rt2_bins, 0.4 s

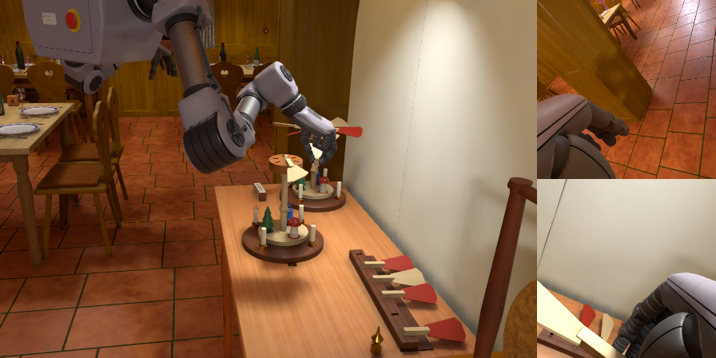R 301 -428 1160, 6 0 -100, 52 -85 3, 7, tips 15 35 124, 21 57 125, 5 56 125, -12 43 56, -28 40 51. L 592 426 1247, 0 0 -100, -100 0 0, 96, tips 15 12 123, 26 -105 124, 5 -106 125, -16 -106 122, -40 -102 103. Base. Camera -705 -973 1526, 77 53 -35, 57 -82 3

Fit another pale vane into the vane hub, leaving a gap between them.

0 128 128 128 128 128 128 255 128 128 128 128 128 128 128 128 128 128 128 128 128 128 128 128 128 128 128 128 128 0 128 128 128 128 128 128 128 128 128 128 128 128 128 128 128 123 133 128
